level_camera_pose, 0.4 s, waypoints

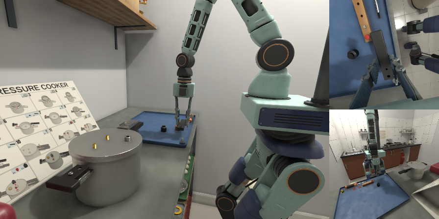R 91 244 801, -1 100 0, 98 1 -22, 29. Base. Camera 1124, 0 23 97, 100 -2 0
R523561450499600500598501478029 B500500500

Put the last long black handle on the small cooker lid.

R498544431500600500597500477000
